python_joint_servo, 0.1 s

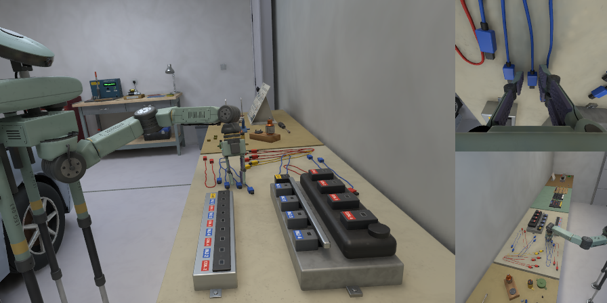R joints -69 105 92 77 62 82 -124, 776 231 24, 12 -25 -96, 89 45 0, 28. Torso joints 592. Base. Camera 1068 -760 447, -29 91 -29, 96 28 -8
arm.servo_j([-1.200, 1.831, 1.603, 1.353, 1.081, 1.436, -2.172])
arm.gripper.move(0.028)
torso.move(0.592)
base.move(0.000, 0.000, 0.000)

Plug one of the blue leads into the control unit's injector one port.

arm.gripper.move(0.000)
